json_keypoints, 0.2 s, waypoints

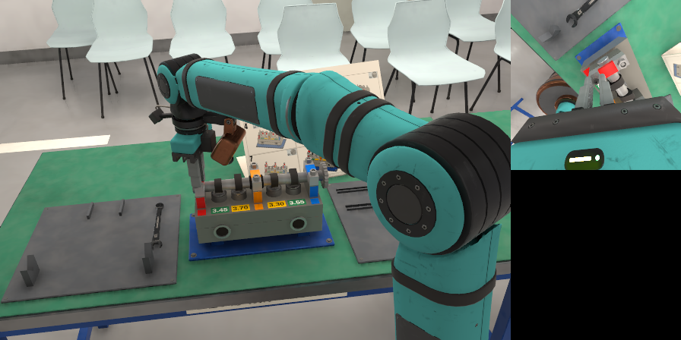R 569 374 960, 1 0 -100, 97 -26 1, 12. Camera -269 224 1500, 85 3 -53, 0 -100 -5
{"arm": {"points": [568.2, 374.3, 1079.8, 553.4, 378.4, 959.7, 584.7, 370.1, 959.9]}}

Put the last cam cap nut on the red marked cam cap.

{"arm": {"points": [569.0, 373.7, 1080.4, 560.6, 379.7, 960.4, 576.6, 367.6, 960.4]}}
